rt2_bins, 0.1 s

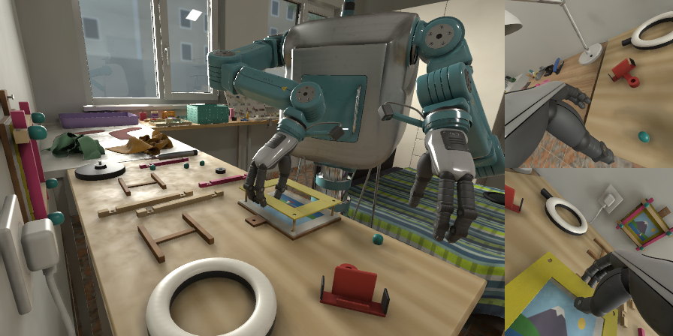R 490 26 50, -1 -2 -100, 95 -32 -1, 28, tips 15 25 124, 25 67 125, 6 68 125. L 449 305 88, 0 -6 -100, -88 -48 3, 90, tips 15 6 125, 24 -100 125, 6 -99 125. Base. Camera 927 299 275, -77 -56 -30, -60 80 4

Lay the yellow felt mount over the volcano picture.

0 128 128 127 128 128 128 219 128 128 128 128 128 128 128 128 128 128 128 128 128 128 128 15 128 128 128 128 128 128 128 128 128 128 128 128
